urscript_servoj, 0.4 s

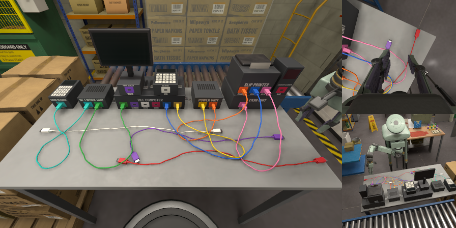R joints 107 108 -70 100 99 -98 64, 531 -426 174, 12 -22 -97, -92 -38 -2, 42. Torso joints 614. Base. Head 0 45. Camera 237 0 496, 71 0 -71, 0 -100 0
servoj([1.8695, 1.8848, -1.2259, 1.7485, 1.7279, -1.7074, 1.1199])
rq_move(165)
set_torso([0.614])
set_base([0.000, 0.000, 0.0000])
set_head([0.0005, 0.7854])

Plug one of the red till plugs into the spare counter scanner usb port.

servoj([1.8884, 1.8210, -1.3699, 1.6167, 1.5980, -1.6449, 1.1525])
set_base([0.000, 0.000, -0.0001])
